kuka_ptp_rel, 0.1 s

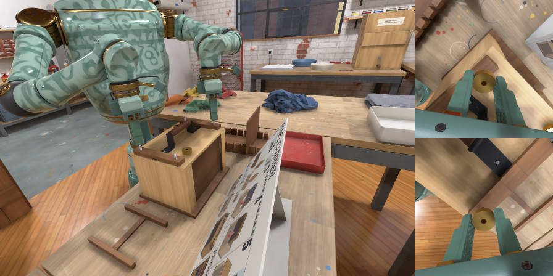R joints 53 22 -52 95 111 -144 -149, 455 -129 223, 0 -1 -100, 99 -17 0, 27. L joints 74 29 -81 92 110 -111 155, 468 126 223, 1 0 -100, 85 -53 1, 27. Torso joints 516. Base. Camera 962 -253 457, -73 51 -46, 60 80 -7

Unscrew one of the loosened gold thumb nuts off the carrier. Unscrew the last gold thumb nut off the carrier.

R: PTP_REL {A1 1.12, A2 0.26, A3 -0.95, A4 0.37, A5 0.89, A6 0.66, A7 3.69}
R: GRIP(16.0)
L: PTP_REL {A1 0.36, A2 -0.21, A3 0.46, A4 -0.03, A5 0.70, A6 -0.82, A7 -3.79}
L: GRIP(16.1)
